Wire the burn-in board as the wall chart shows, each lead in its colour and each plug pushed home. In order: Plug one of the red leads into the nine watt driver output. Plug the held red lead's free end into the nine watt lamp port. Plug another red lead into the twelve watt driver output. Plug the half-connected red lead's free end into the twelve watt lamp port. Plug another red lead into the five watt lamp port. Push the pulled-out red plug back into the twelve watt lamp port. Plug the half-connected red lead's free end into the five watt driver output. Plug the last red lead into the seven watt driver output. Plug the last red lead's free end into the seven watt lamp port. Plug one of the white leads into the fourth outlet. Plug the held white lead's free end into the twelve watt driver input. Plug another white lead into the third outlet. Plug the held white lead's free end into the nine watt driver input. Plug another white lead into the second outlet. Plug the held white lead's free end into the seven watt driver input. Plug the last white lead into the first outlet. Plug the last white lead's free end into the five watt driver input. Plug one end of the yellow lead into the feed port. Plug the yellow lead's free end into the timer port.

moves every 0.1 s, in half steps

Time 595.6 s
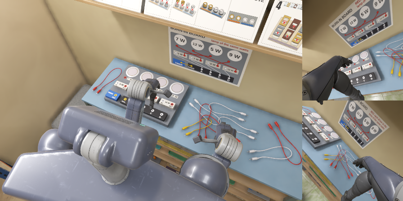C556 R547732350500600500526500597096t515488623i521606624m504606625r487607622l472604602e516745294 L483720403500600500475500403096t515512623i521394624m504394625r487393622l472396602e455731338

R497498499 L497498499
B501503498
B505512492
B511524484
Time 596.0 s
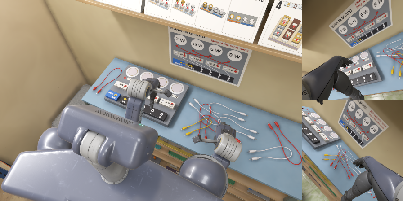C556 R547732350499600500528500596096t515488623i521606624m504606625r487607622l472604602e515745295 L483719404499600500473500404096t515512623i521394624m504394625r487393622l472396602e453731340

L490502503 B516535477
R489498505 B520544472
B523551467
B525554464
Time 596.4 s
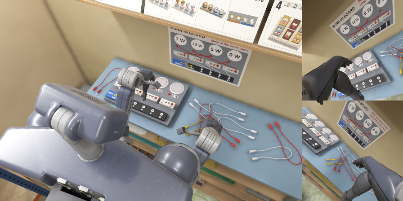C556 R533732357500600500536500593096t515488623i521606624m504606625r487607622l472604602e499745303 L475720417500600500464500407096t515512623i521394624m504394625r487393622l472396602e442731354

B525555463
B524554464
B523550467
B520543471
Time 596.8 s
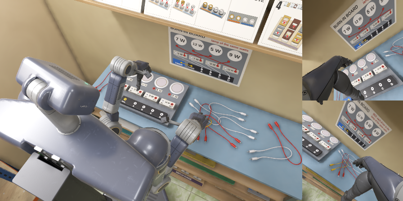C556 R521732366500600500546500589096t515488623i521606624m504606625r487607622l472604602e481745316 L469720432500600500454500411096t515512623i521394624m504394625r487393622l472396602e430731372

L500498497 B516535477
B511525484
B505513491
hold
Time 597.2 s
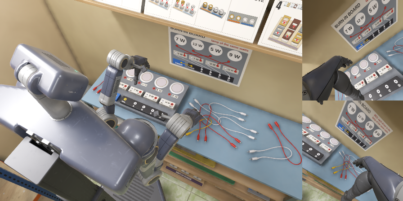C556 R516732370500600500550500587096t515488623i521606624m504606625r487607622l472604602e473745323 L467720438500600499450500413096t515512623i521394624m504394625r487393622l472396602e425731382

hold
hold
hold
hold
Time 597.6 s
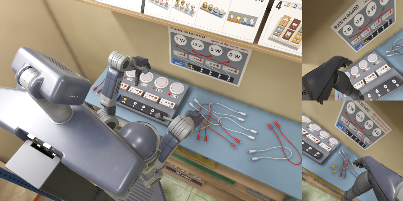C556 R518732368500600500550500587096t515488623i521606624m504606625r487607622l472604602e473745323 L469719436500600500450500413096t515512623i521394624m504394625r487393622l472396602e425731382

hold
hold
hold
hold
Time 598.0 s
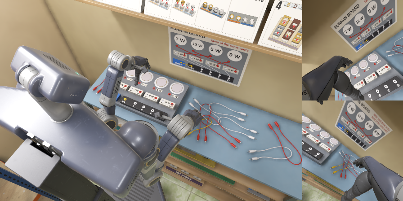C556 R517732369500600500550500587096t515488623i521606624m504606625r487607622l472604602e473745323 L468720437500600500450500413096t515512623i521394624m504394625r487393622l472396602e425731382

hold
hold
L495500504
L491500511
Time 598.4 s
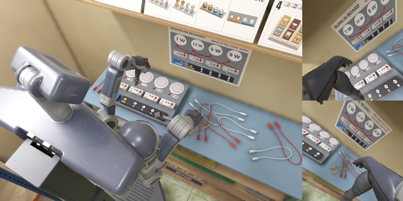C556 R517732369500600500550500587096t515488623i521606624m504606625r487607622l472604602e473745323 L468720438500600500450500413096t515512623i521394624m504394625r487393622l472396602e425731382

L486500514500502497500
L481502521499504496500e485506520
L475504526500506497500e481508527
L470504530502506496500e479508525
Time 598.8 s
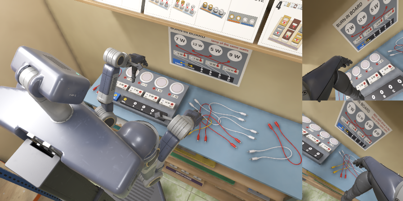C556 R517732369500600500550500587096t515488623i521606624m504606625r487607622l472604602e473745323 L464721443502600500447501415096t515512623i521394624m504394625r487393622l472396602e422732386

L467502535500506494500e478508526
L461502538500506494500e473508530
L454502539502506493500e468510530
L447502539502508490500e463512528
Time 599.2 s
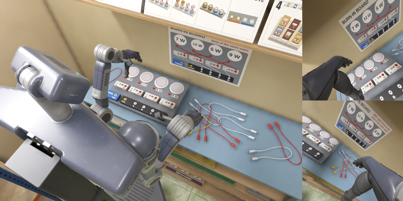C556 R517732369500600500550500587096t515488623i521606624m504606625r487607622l472604602e473745323 L455721452507600501443504418096t515512623i521394624m504394625r487393622l472396602e416734392

L442500540504508489500e459512526
L438498539507508489500e455512524
L433496535509508489500e451512520
L429494531509508489500e450512515
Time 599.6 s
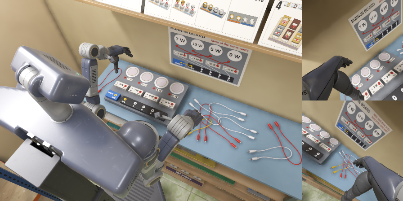C556 R517732369500600500550500587096t515488623i521606624m504606625r487607622l472604602e473745323 L442721461515599505439514422096t515512623i521394624m504394625r487393622l472396602e406737397

L427490525511508488500e449510511
L426488520513506487500e448512507
L423486515514506486500e449512501
L424482509517506486500e451510494
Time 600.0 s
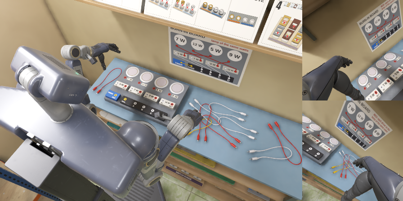C556 R517732369500600500550500587096t515488623i521606624m504606625r487607622l472604602e473745323 L425718465526595514437528428096t515512623i521394624m504394625r487393622l472396602e394739399

L427480504518506487500e454508489
L429478497519504489500e457508486
L430476491521502488500e462508482
L434472487522502489500e465508480
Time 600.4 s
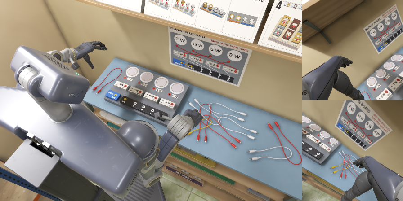C556 R517732369500600500550500587096t515488623i521606624m504606625r487607622l472604602e473745323 L410712465535589528438545435096t515512623i521394624m504394625r487393622l472396602e385741395

L439472483522502489500e469506479
L442470481522500489500e476506478
L448470478522498492500e481504477
L454472476520498493500e485504476
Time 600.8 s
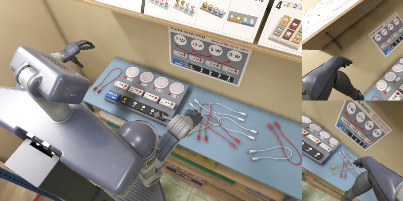C556 R517732369500600500550500587096t515488623i521606624m504606625r487607622l472604602e473745323 L398705462541580544442560444096t515512623i521394624m504394625r487393622l472396602e379743390

L459472477520498493500e488504479
L462472477519498495500e492504481
L468474477517498496500e493502482
L473478481517498496500e496502483
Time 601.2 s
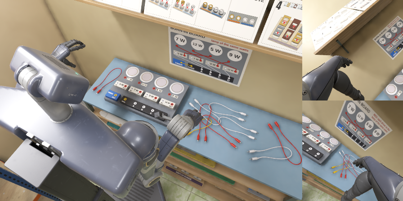C556 R517732369500600500550500587096t515488623i521606624m504606625r487607622l472604602e473745323 L390699457543571556446570453096t515512623i521394624m504394625r487393622l472396602e377743385

L479482481515498496500e498504486
L483484483512498498500e499502490
L487488487507498499500e499500493
L489490491504498499500
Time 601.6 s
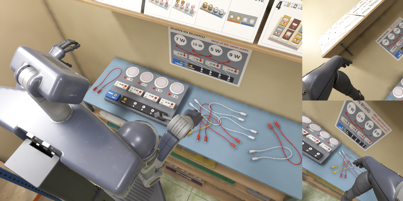C556 R517732369500600500550500587096t515488623i521606624m504606625r487607622l472604602e473745323 L386696455543566562448574458096t515512623i521394624m504394625r487393622l472396602e377744383

L495494494504500499500
hold
L499500498500500500500
hold
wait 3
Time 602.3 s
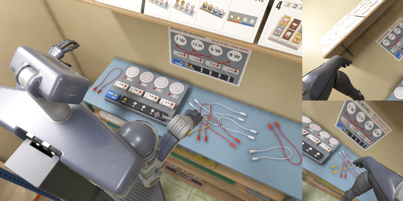C556 R517732369500600500550500587096t515488623i521606624m504606625r487607622l472604602e473745323 L386695455544565563448575459096t515512623i521394624m504394625r487393622l472396602e377744382

L499498496
hold
L499498496
hold
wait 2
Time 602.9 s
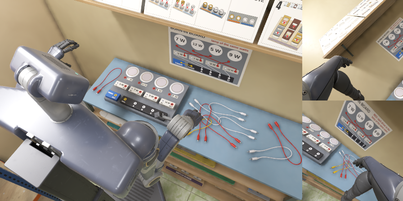C556 R517732369500600500550500587096t515488623i521606624m504606625r487607622l472604602e473745323 L386695454543565563448575459096t515512623i521394624m504394625r487393622l472396602e377744382

R500498500
R502494506503500500500
R504488515507498499500
R508480522513496500500
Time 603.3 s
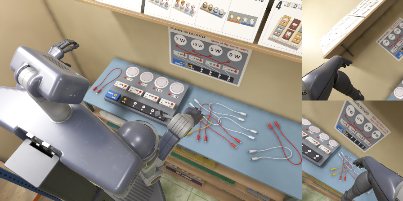C556 R518730372500600504549497587096t515488623i521606624m504606625r487607622l472604602e474745324 L386695454543565563448575459096t515512623i521394624m504394625r487393622l472396602e377744382

R512472529517496499500e524498516
R514464535519494497500e535498517
R519454539522494498500e544494521
R521446540525492495500e549492521
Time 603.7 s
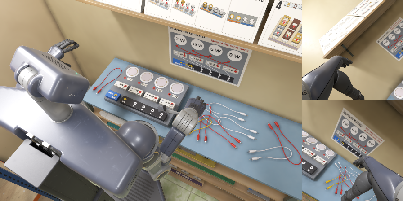C556 R522721381501598519545482588096t515488623i521606624m504606625r487607622l472604602e482744329 L386695454543565563448575459096t515512623i521394624m504394625r487393622l472396602e377744382

R524442538523490494500e558488517
R524436535522490492500e569484510
R527434529519488492500e574478501
R525436521516488492500e579474491
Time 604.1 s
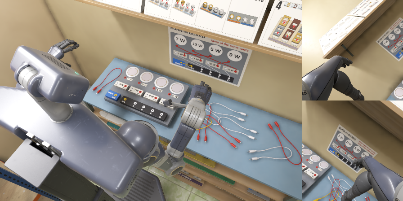C556 R528707390505594534535467587096t515488623i521606624m504606625r487607622l472604602e497740332 L386695454544565563448575459096t515512623i521394624m504394625r487393622l472396602e377744382

R523440512512488493500e580470477
R522448505508488494500e581464463
R522458495502490493500e578458450
R520470486496492495500e571454438
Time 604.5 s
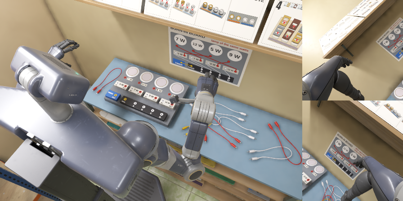C556 R533696390507593537526462589096t515488623i521606624m504606625r487607622l472604602e515732324 L386695454544565563448575459096t515512623i521394624m504394625r487393622l472396602e377744382

R520480480491494502500e562448427
R521492472488498505500e551446421
R520502465485500507500e540446417
R518510459483502511500e527442417
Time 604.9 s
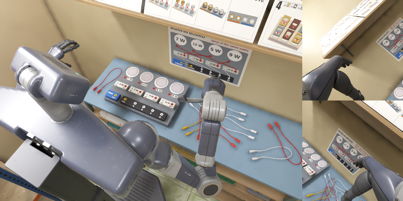C556 R538695383502596527526473593096t515488623i521606624m504606625r487607622l472604602e527720306 L386695454544565563448575459096t515512623i521394624m504394625r487393622l472396602e377744382

R518514456482506513500e517444418
R517516455483508514500e508446423
R516518453484510516500e499450430
R512518456484512516500e495456439
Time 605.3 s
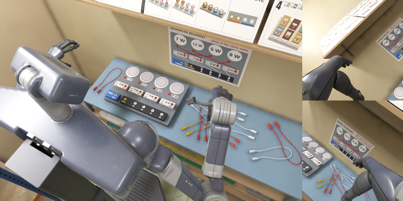C556 R541700373492599514535489593096t515488623i521606624m504606625r487607622l472604602e529708289 L386695454543565563448575459096t515512623i521394624m504394625r487393622l472396602e377744382

R509516461486512514500e493460448
R506512466491508511500e490466456
R504508473494506508500e490478469
R501504483495506507500e496486483
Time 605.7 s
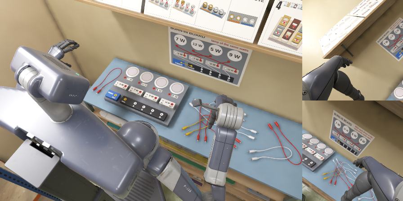C556 R543702367485599508541498591096t515488623i521606624m504606625r487607622l472604602e527701279 L386695454543565563448575459096t515512623i521394624m504394625r487393622l472396602e377744382

R501502492
hold
hold
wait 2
R496498498
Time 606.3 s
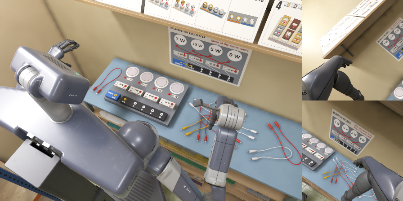C556 R543703366484598507542500591096t515488623i521606624m504606625r487607622l472604602e527700278 L386695454543565563448575459096t515512623i521394624m504394625r487393622l472396602e377744382

R495496497
hold
hold
hold
L497498500493500504500
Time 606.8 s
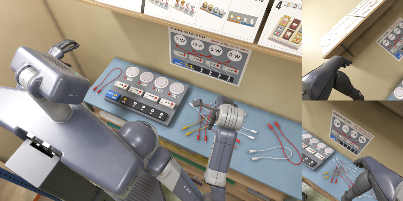C556 R543703365484598507542500591096t515488623i521606624m504606625r487607622l472604602e527700278 L386695454543565563448575459096t515512623i521394624m504394625r487393622l472396602e377744382

L498498501482500510500
L500496503469500519500
L501494504455500524500
L501494507451500528500e409440600
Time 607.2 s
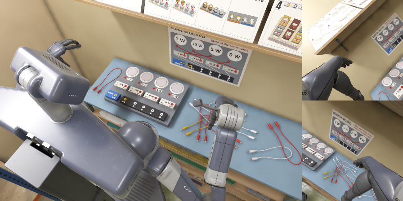C556 R543703365484598507542500591096t515488623i521606624m504606625r487607622l472604602e527700278 L386695454534583545439556444096t515512623i521394624m504394625r487393622l472396602e366739398

L500494506452500527500e401430578
L497496503463498521500e423440549
L500498500477500514500e452460524
L500498497491500505500
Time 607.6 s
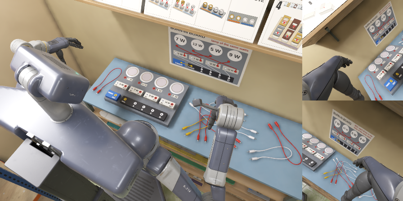C556 R542702366484598507542500591096t515488623i521606624m504606625r487607622l472604602e527700278 L386695455518596519432526431096t515512623i521394624m504394625r487393622l472396602e349726410

hold
L499500498500500500500
hold
hold
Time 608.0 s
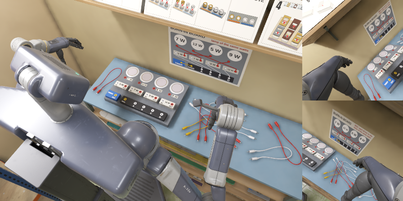C556 R543703365484598507542500591096t515488623i521606624m504606625r487607622l472604602e527700278 L386695455518597518432525431096t515512623i521394624m504394625r487393622l472396602e349725411

R499506498e500504500 L499504498e499506498
R499516498e500516500 L499516498e497518500
R499528498e501530502 L499528498e498530501
R499538498e501538502 L499538498e502540499
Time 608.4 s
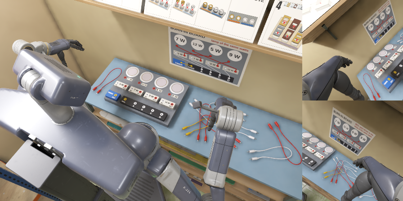C556 R542706365484598507542500591096t515488623i521606624m504606625r487607622l472604602e527704278 L386699455518597518432525431096t515512623i521394624m504394625r487393622l472396602e349729410

R499548498e497546500 L499546498e505548493
R497550497e496548501 L499550498e505550491
R497542497e498542501 L497544497e502544496
R499536498e501538502 L497538497e500540500
